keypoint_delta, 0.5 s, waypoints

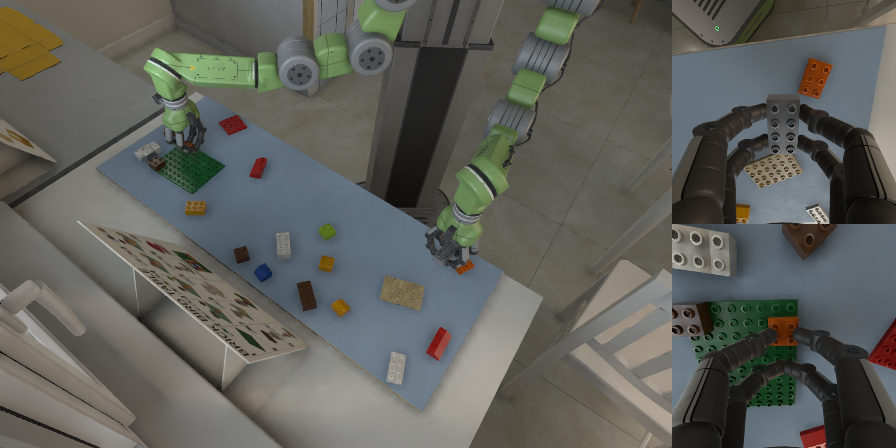R -361 874 886, 0 100 4, 55 -3 84, 15, tips 19 -14 146, 18 17 147, -18 5 143, -18 -5 143. L 307 841 535, 0 100 0, 71 0 -71, 25, tips 19 19 146, 18 -22 146, -18 -21 146, -18 20 146. Base. Camera 919, 5 81 58, 100 -6 0

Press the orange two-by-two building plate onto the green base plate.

R500509500509499514493500489t500522489i500465480m500479488r500522487 L500500499490501511511501491t500470485i500545472m501544473r501459477 B500500500
